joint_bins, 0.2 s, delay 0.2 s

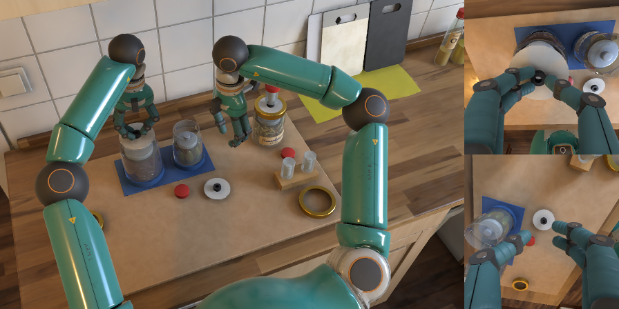R joints 151 61 -84 86 -60 105 41, 501 -121 198, -1 -1 -100, -94 -34 1, 27, tips 0 -22 145, 12 21 147, -12 22 147. L joints 147 40 -87 52 -68 107 -52, 601 75 181, 0 3 -100, -12 -99 -3, 12, tips 0 13 145, 12 -17 146, -12 -16 146. Torso joints 326. Base. Camera -185 160 1021, 59 -25 -77, -37 -93 2

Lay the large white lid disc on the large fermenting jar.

128 128 128 128 128 128 128 55 128 128 128 128 128 128 128 128 128 128 128 128 128 128 128 128 17 128 127 128 128 127 128 128 128 128 128 128 128 128
